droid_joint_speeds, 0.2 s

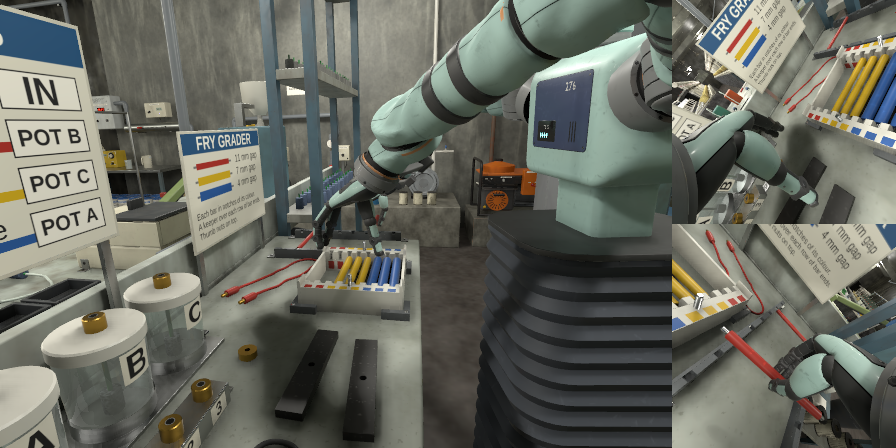R joints 74 75 -101 129 49 -74 125, 408 -257 964, -1 1 -100, 99 -17 -1, 8, tips 13 30 105, 18 50 106, 4 51 105. L joints 90 72 -100 117 -131 42 -138, 472 185 1046, 0 0 -100, -88 48 0, 81, tips 13 10 103, 18 -89 104, 3 -90 105. Torso joints 350. Base. Camera 460 731 1229, 6 -96 -26, -100 -5 -4

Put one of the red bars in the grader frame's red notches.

[0.30, -0.53, 0.16, -0.27, 0.69, -0.32, 0.04, 1.00, 0.000, 0.000, 0.000, 0.000, 0.000, 0.000, 0.000, 0.000, 0.000, -0.03, -0.02, 0.00, -0.03, -0.01, -0.02, 0.01, 0.00, 0.000, 0.000, 0.000, 0.000, 0.000, 0.000, 0.000, 0.000, 0.000, 0.010, 0.000, 0.000, 0.00]
